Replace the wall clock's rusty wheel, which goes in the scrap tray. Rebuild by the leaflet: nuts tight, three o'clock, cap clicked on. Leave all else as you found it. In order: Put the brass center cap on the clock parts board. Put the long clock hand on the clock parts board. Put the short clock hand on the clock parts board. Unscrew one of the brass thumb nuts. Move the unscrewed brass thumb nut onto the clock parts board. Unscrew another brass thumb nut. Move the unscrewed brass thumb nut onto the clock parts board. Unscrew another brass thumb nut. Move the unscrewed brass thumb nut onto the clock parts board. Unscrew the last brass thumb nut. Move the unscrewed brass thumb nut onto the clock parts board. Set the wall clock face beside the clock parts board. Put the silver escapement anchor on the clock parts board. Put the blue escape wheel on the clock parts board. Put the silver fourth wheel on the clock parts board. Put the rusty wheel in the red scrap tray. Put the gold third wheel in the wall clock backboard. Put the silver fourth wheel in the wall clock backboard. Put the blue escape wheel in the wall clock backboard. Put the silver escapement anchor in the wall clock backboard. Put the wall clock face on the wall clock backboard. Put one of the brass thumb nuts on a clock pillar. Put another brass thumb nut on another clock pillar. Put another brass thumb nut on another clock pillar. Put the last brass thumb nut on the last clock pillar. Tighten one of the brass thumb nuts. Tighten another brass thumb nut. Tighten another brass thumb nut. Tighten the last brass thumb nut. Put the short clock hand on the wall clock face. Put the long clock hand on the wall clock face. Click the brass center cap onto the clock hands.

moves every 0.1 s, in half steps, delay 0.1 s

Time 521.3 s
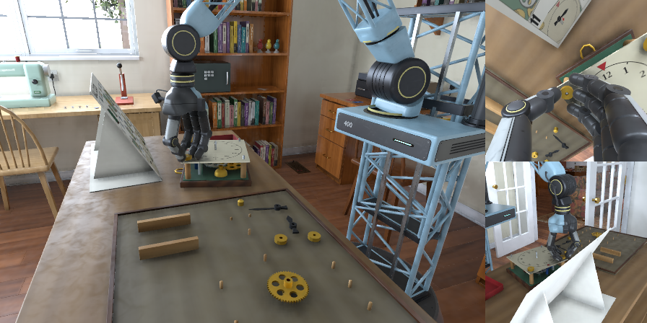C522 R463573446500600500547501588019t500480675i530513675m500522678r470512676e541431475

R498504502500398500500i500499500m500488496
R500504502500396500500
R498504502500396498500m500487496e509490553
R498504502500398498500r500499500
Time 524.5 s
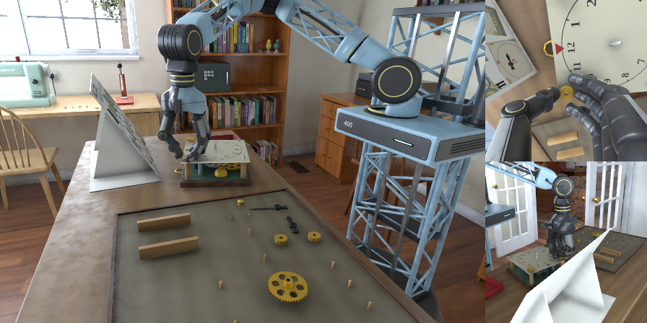C522 R463573447500600501600500494022t500478676i530511675m500524679r470511675e518467537

Rt500493500i500511502m500506500r500511502
Rt500489500i500514502m500507499r500515502
Rt500489500i500513502m500504499r500513502
Rt500495500r500509501
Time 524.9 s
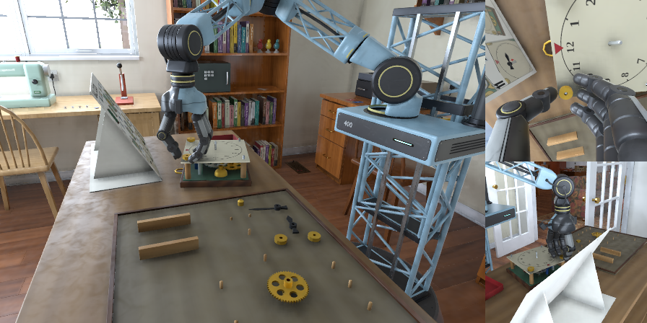C522 R463574446500600501600500494037t500469675i530524677m500530678r470524677e518467536

Rt500499501i500504501m500499500
R496502500500512500500i500502501
R496498498500530500500t500502500
R498496498500556500500t500501500i500501500
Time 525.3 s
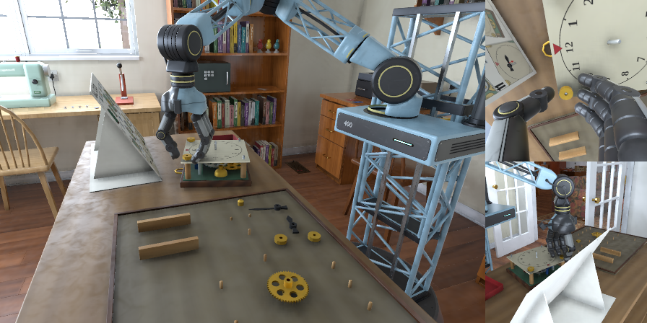C522 R463573447500600501599500489038t500468676i530528678m500530678r470528678e518467536

R498496498500578500500e535448492
R498500500500592500500
R496502500500596500500
R498502498500598500500e537440478
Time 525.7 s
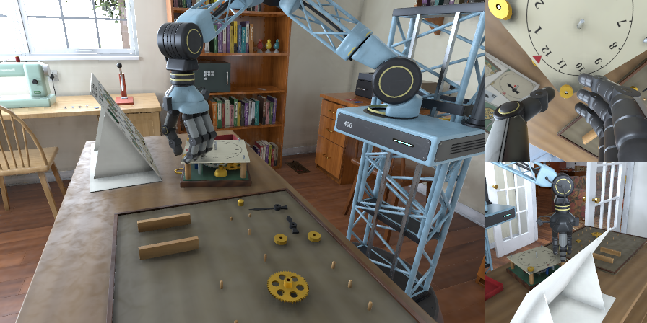C522 R463573446500600500579500439037t500468676i530529678m500529678r470529678e521460532

R498502500500598500500
R498502500500600500500
R496502500500600500500e540442470
R498502498500600500500
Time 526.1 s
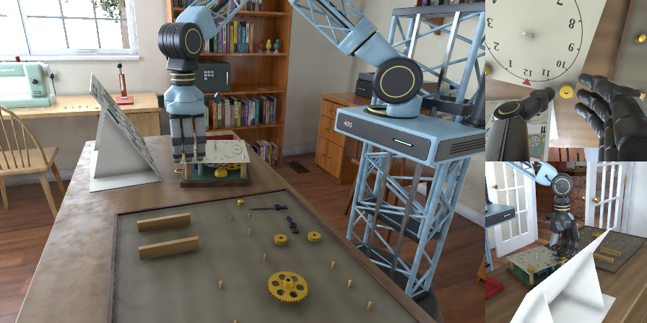C522 R463572446500600500513500401037t500468676i530529678m500529678r470529678e525450522

R496504500500598500500
R498502498500600500500e542448466
R498502498500602500500
R498502500500604500500
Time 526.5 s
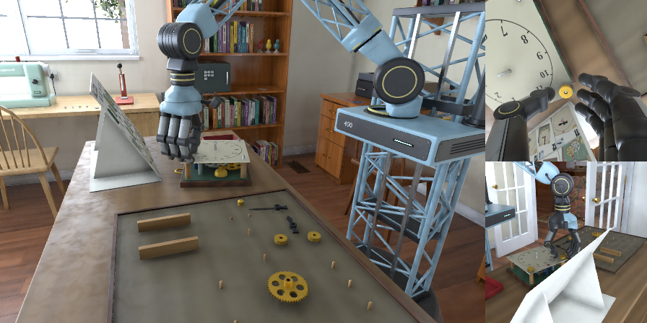C522 R463572446500600500453500412037t500468676i530529678m500529678r470529678e528445516

R496502500500604500500e540452464
R496502498500604500500
R496502500500602500500
R498502498500602500500e542458464
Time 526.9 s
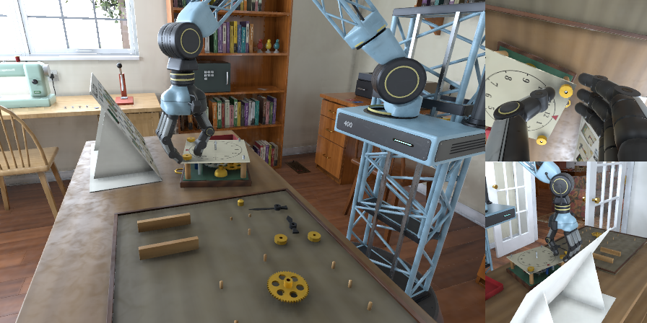C522 R463572446500600500406500466037t500468676i530529678m500529678r470529678e531440507

R500502498500604500500
R498504500500604500500
R496502498500604500500e540464464
R498502498500602500500
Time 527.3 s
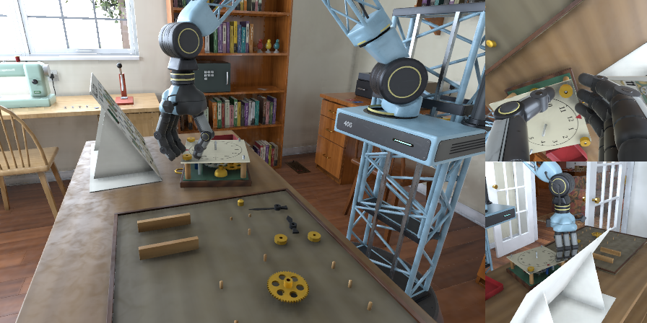C522 R463572446500600500407500537037t500468676i530529678m500529678r470529678e535435497

R498502500500602500500
R498502500502604500500e538470466
R498504498502604500500
R496504500500604500500
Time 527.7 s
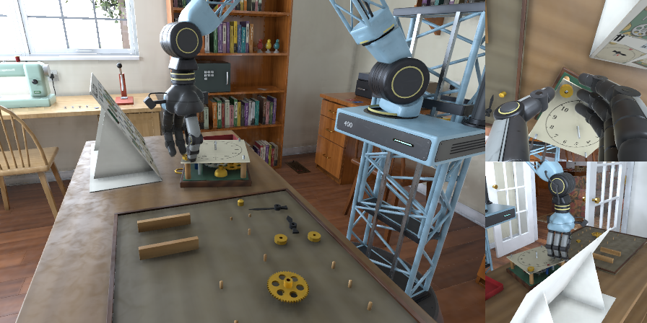C522 R463572446500600500455500589037t500468676i530529678m500529678r470529678e538433489

R496502498500602500500
R496504498500602500500
R498506498502604500500e534478470
R498508500502598500500t500504500i500497500m500496500r500498501
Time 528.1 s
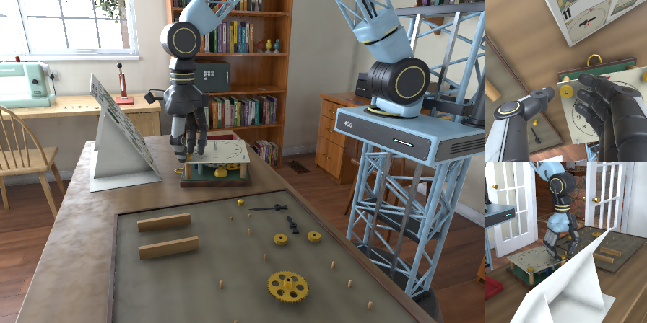C522 R463572446500600499526501597037t500468676i530529678m500529678r470529678e540431480

R498508500500590500500t500507500i500493500m500493500r500494501
R498508498500572500500t500510500i500490500m500490500r500491500
R498506498500550500500t500505500i500495500m500495500r500494500
R496504500502528500500t500505500i500495500m500495500r500494500
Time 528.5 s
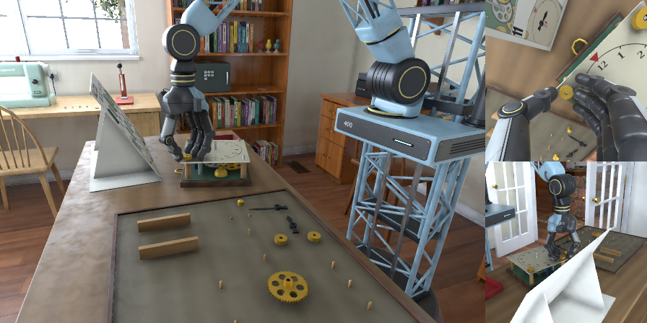C522 R463573446500600499575501566024t500475676i530522678m500523678r470522678e542431474

R496504500t500501499i500500499m500498499r500499500
R498504500500502500500t500504498i500499499m500497498r500499499
R498504498t500507497i500498499m500495498r500499498
Rr500498499
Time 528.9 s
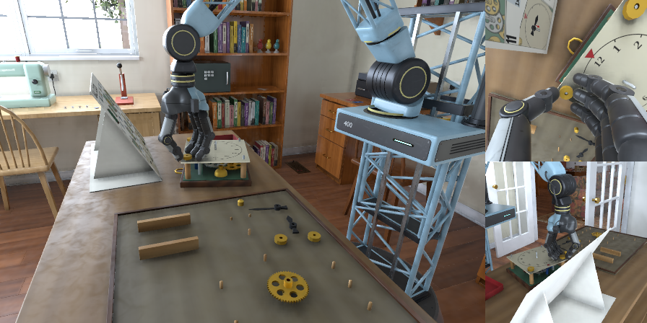C522 R463573446500600500580501560022t500477676i530520677m500522678r470520678e542431472

hold
R498504500
R498504500500498500500i500499500m500494499
R498504500500492500500
R498502500500478500500
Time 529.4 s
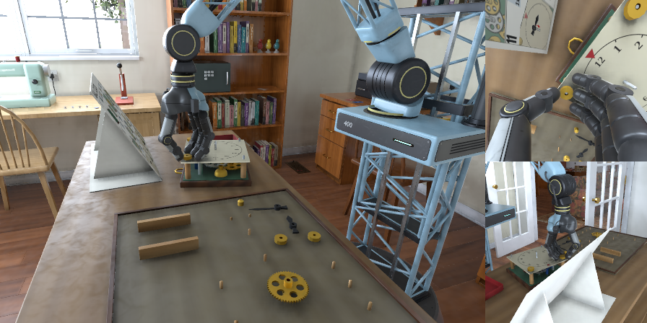C522 R463573446499600500580501560021t500478675i530518677m500522678r470518677e542431472

R498504500500458498500m500494498
R498504500500436498500r500499500e514484537
R498504500500416500500
R498504500500404500500
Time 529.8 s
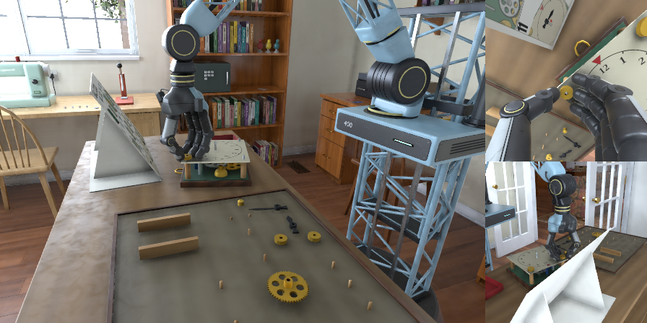C522 R463573446500600500561500580021t500478675i530518677m500522678r470518677e541431475

R498504500500398500500e509486551
R498504500500396500500
R498504502500394500500t500505499m500493498
R498504500500394500500e509492553
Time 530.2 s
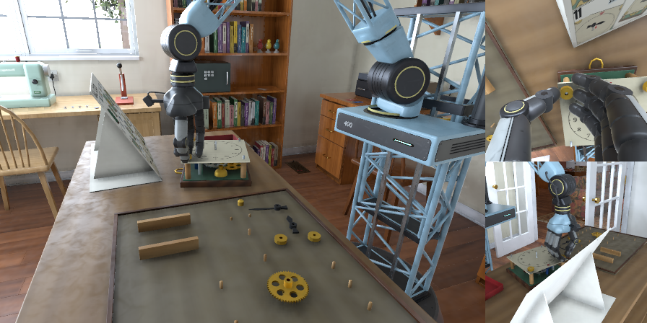C522 R463573446500600500495500600020t500478675i530517677m500522678r470517677e539432483

R498504500500394498500
R498504502500394498500i500499500
R496504500500394500500t500506498
R496504500498396500500e507496554
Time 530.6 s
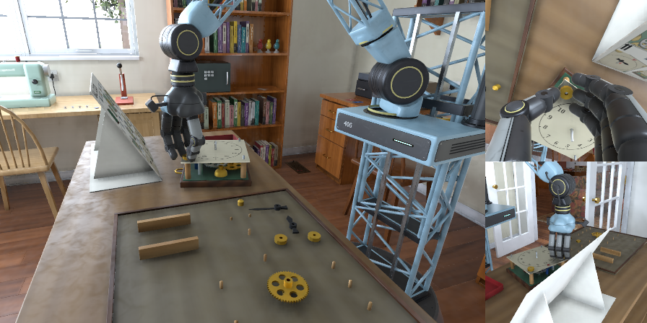C522 R463573446500600500429500570020t500478675i530517677m500522678r470517677e536434491

R496506500498396500500
R496506500500394500500e505500558
R496504500500394500500
R496506500500396498500
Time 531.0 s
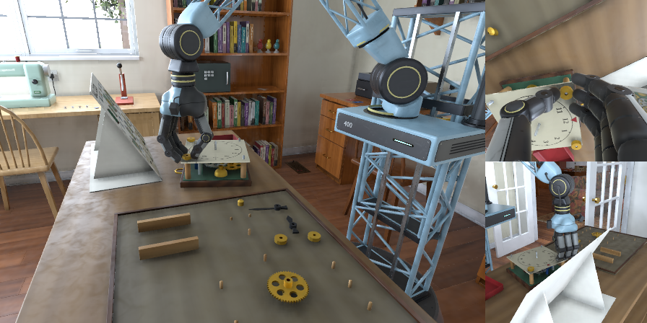C522 R463573446499600500400499504020t500478675i530517677m500522678r470517677e533437501

R496506500500398500500
R496506500500398500500e505506554
R496506500500398500500
R496506500500398500500e503512558
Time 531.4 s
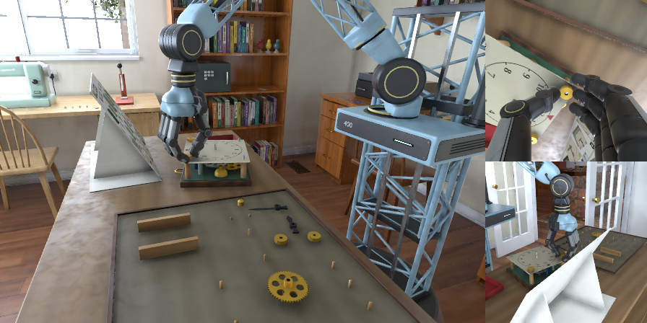C522 R463573446499600500423500437020t500478675i530517677m500522678r470517677e530441510

R496506498500400500500
R496506498500400498500
R496506498500400498500e501518554
R496506498500398500500
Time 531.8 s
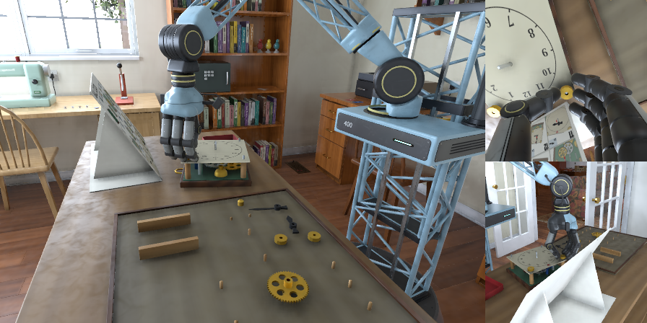C522 R463573446500600500482500402020t500478675i530517677m500522678r470517677e526448519

R498506498500398500500
R498506496500400500500e501520550
R498506496500402498500
R498506498500404498500t500505499m500493498
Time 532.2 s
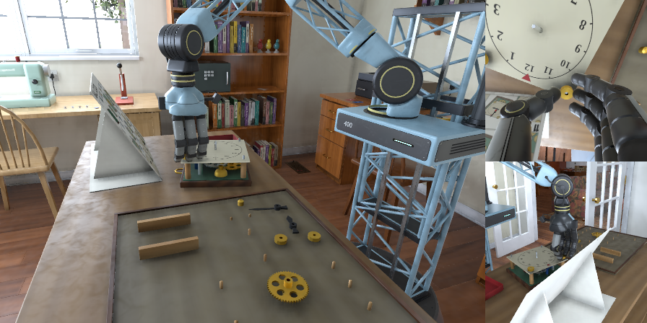C522 R463573446499600500551501414020t500478675i530517677m500522678r470517677e523455527

R498506498500404500500e503524546
R498506498500404500500t500504499m500495499
R498506498500416500500t500501500m500498500
R498506498500434500500t500500499m500501500e506512534
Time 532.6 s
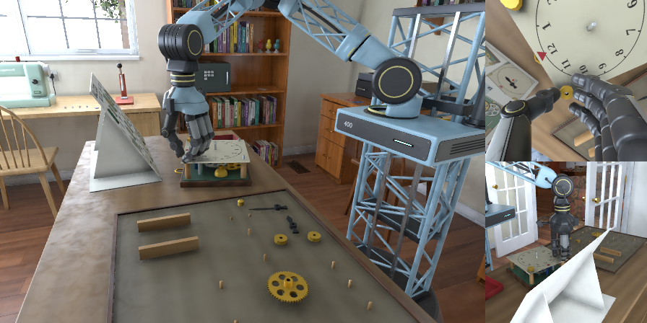C522 R463573446499600500594501465020t500478675i530517677m500522678r470517677e519464534

R500506498500464498500t500499500i500501500r500501500
R498506498500486498500t500499500i500502500m500501500r500502500
Rt500499500m500501500
Rt500496500i500504500m500503500r500504500
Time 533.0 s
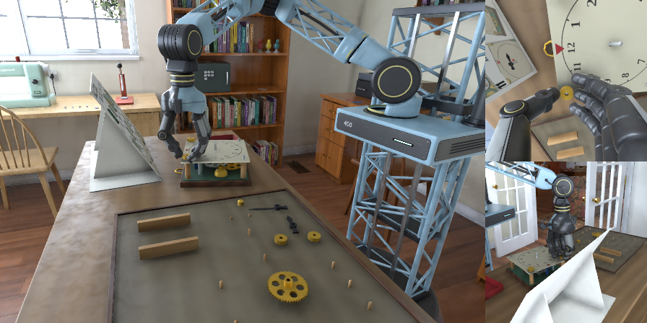C522 R463573446500600500600500495023t500477675i530518677m500524678r470518677e518468537

Rt500492500i500509501m500507500r500509501
Rt500491500i500509501m500505500r500509501
R498504498t500494501i500508501r500507501
Rt500498500
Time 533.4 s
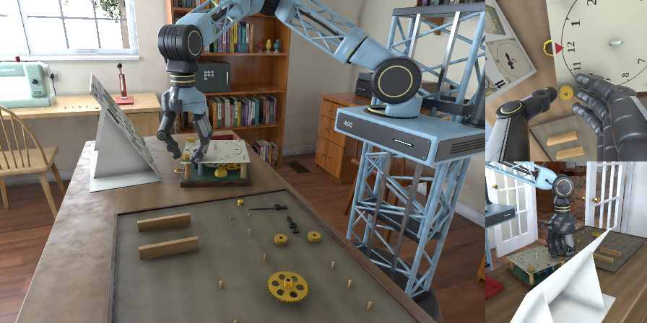C522 R463573446500600500600500495034t500471675i530524678m500529678r470525678e518468537

R498504498r500502500
hold
hold
hold
R496500498500520500500
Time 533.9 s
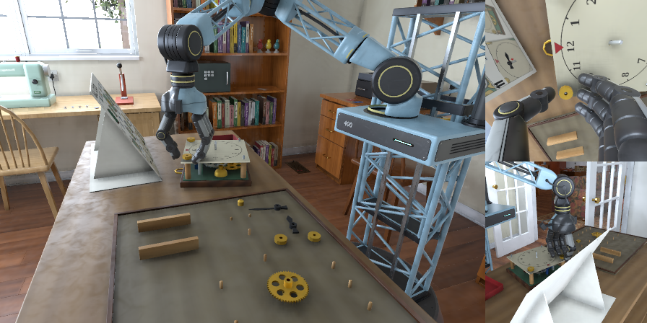C522 R463574446500600500600500495036t500469675i530529678m500529678r470529678e518468537

R496498498500542500500
R496496498500566500500
R498498498500584500500e535446490
R498500500500594500500
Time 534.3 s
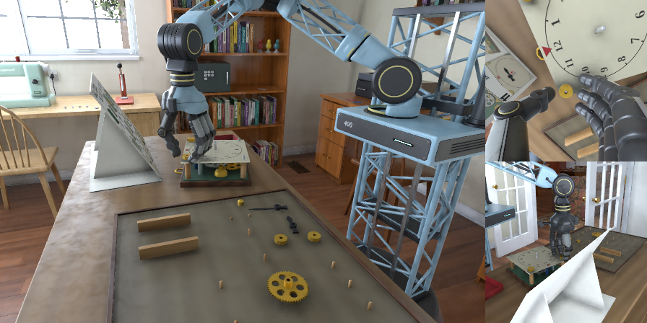C522 R463573446500600500593500462036t500469675i530529678m500529678r470529678e519464534

R498502500500596500500
R498500498500596500500e537440478
R498502500500596500500
R496504500500598500500
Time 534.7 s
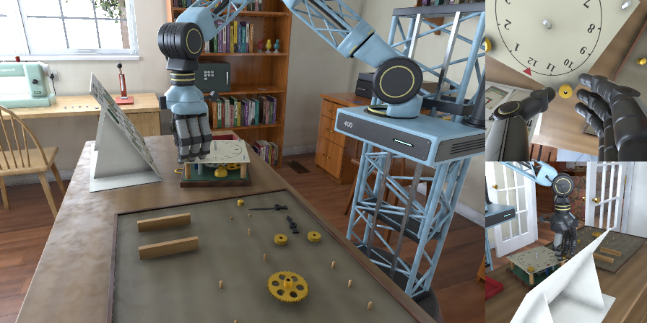C522 R463572446500600500549500413036t500469675i530529678m500529678r470529678e522456528

R496502500500600500500e540444470
R498502498500600500500
R498502500500600500500
R498502498500600500500e542446466
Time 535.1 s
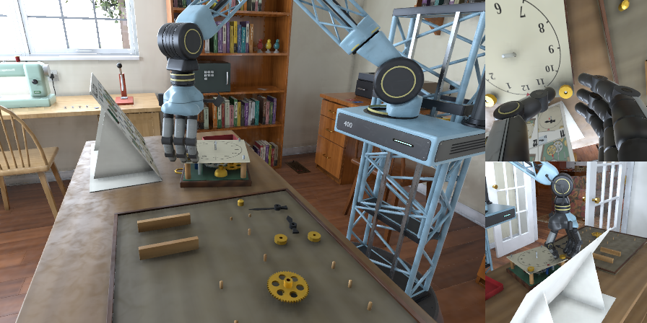C522 R463573446500600500481500402036t500469675i530529678m500529678r470529678e526448520

R496502498500602500500
R496504500500602500500
R498502500500604500500e542452464
R498502498500604500500
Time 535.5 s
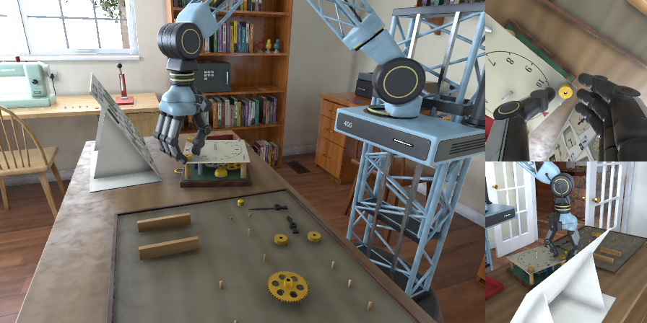C522 R463573446500600500421500438036t500469675i530529678m500529678r470529678e529442510

R498502500500604500500
R496502498500602500500e540458464
R498502498500602500500
R498502500500604500500
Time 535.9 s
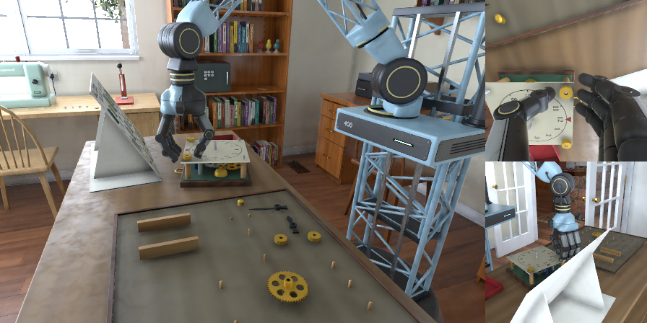C522 R463572446500600500400500506036t500469675i530529678m500529678r470529678e533437502

R498504498500604500500e542466464
R498502498500604500500
R496502500500604500500
R496502498502604500500e538468464
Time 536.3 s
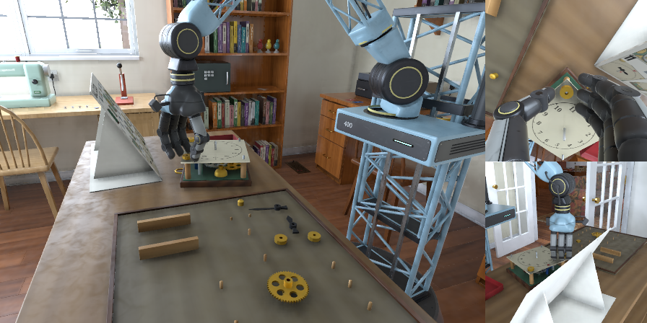C522 R463572446500600499430501572036t500469675i530529678m500529678r470529678e536434493

R498504498502602500500
R498504500502602500500
R498502500500604500500
R498504498500604500500e536476470
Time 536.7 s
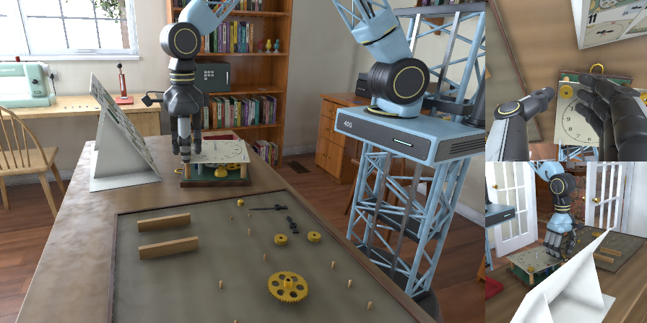C522 R463572446500600500495500600036t500469675i530529678m500529678r470529678e539432484

R496506500500602500500i500499500m500498499r500499500
R496508500502594500500t500504500i500496500m500494499r500496500
R498508498502584500500t500507500i500492500m500491500r500492500e531480476
R498508498502566500500t500510500i500495500m500496500r500490500
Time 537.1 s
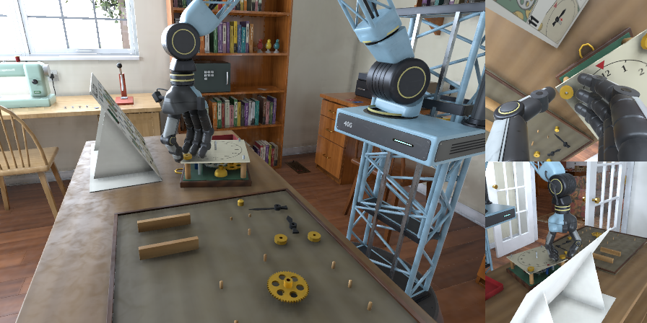C522 R463573446500600500560500580032t500470675i530527678m500526678r470527678e541431476

R498508500500544500500t500504500i500495500m500496500r500495500
R496506498500522500500t500504500i500495500m500501500r500496500
R498504498500508500500t500500499i500499500m500498500r500501500
Rt500503499i500499499m500496499r500499499
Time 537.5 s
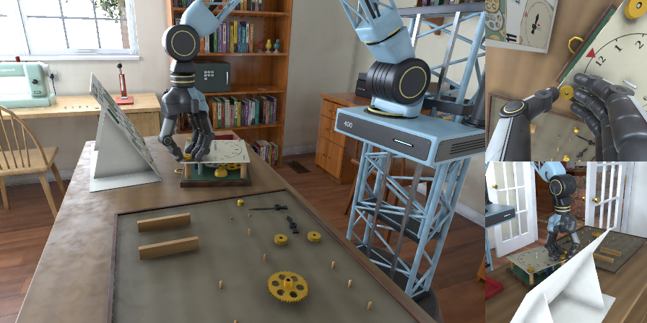C522 R463574446500600500580500560024t500477675i530520678m500524678r470520678e542431473

Rt500505498i500499499m500494498r500498499
Rt500506498r500497499
Rt500506498
Ri500499500
hold
Ri500499500m500494499
R496502502r500499500
hold
Ri500499500
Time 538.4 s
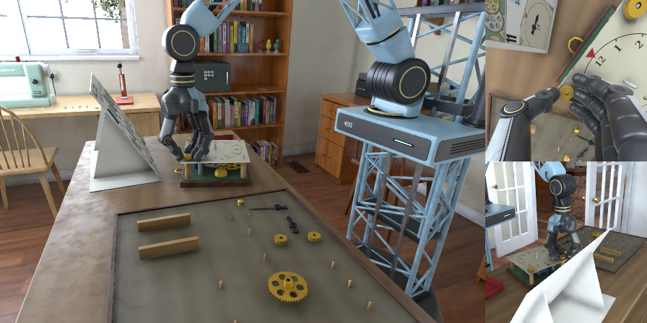C522 R463574446500600500580500560021t500478675i530518677m500523678r470517677e542431473

R498502500
R498502500500498500500
R498502500500492500500t500506499
R498502500500482500500
R498504500500464500500m500493498
R498504500500442500500i500499500r500499500
